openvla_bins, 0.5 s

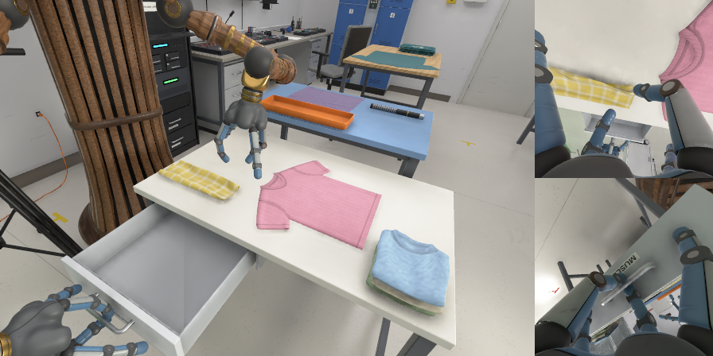R -353 302 592, 37 16 92, 38 -93 1, 0, tips 0 -8 178, 115 0 177, -2 5 176, -116 0 177. L -92 -63 847, -25 88 41, 87 1 50, 54, tips 0 37 179, 146 0 157, 0 -36 179, -146 0 157. Base. Camera 1231, 6 -82 -57

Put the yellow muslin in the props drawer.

128 128 128 128 128 128 0 128 128 128 128 128 128 128 128 128 128 128 128 114 136 121 125 187 143 70 128 128 128 128 128 128 128 128 128 128 128 128 128 128 128
